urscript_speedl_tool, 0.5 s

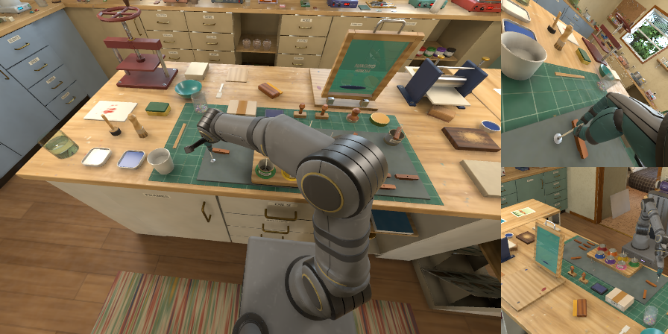R -144 494 437, 0 100 1, -41 0 91, 0, tips 13 33 104, 14 46 106, 6 37 61. Base. Head 6 54. Camera 572, 0 81 58, 100 0 0

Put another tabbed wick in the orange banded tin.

speedl(in_tool([0.000, -0.001, -0.006, 0.00, 0.00, 0.00]), a=5)
rq_move(255)
set_thumb([0.000, 0.000, 0.000])
set_index([0.000, 0.000, 0.000])
set_middle([0.000, 0.000, 0.000])
set_base([0.000, 0.000, 0.000])
set_head([0.00, 0.00])
